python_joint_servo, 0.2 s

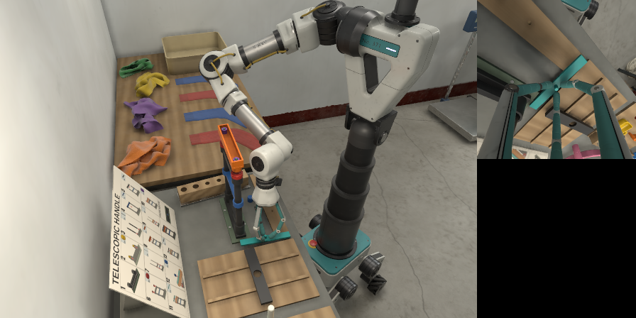R joints 68 36 -115 119 45 -59 20, 420 -24 30, 11 18 -98, 20 96 19, 19, tips 0 -16 199, 13 8 200, -13 8 200. Torso joints 443. Base. Camera 895 470 951, -45 -61 -65, -79 61 -2
arm.servo_j([1.186, 0.628, -2.004, 2.076, 0.788, -1.033, 0.353])
arm.gripper.move(0.019)
arm.move_thumb(0.000, -0.016, 0.199)
arm.move_index(0.013, 0.008, 0.200)
arm.move_middle(-0.013, 0.008, 0.200)
torso.move(0.443)
base.move(0.000, 0.000, 0.000)

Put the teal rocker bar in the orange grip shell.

arm.gripper.move(0.010)
arm.move_thumb(0.000, -0.011, 0.199)
arm.move_index(0.009, 0.005, 0.200)
arm.move_middle(-0.008, 0.005, 0.200)
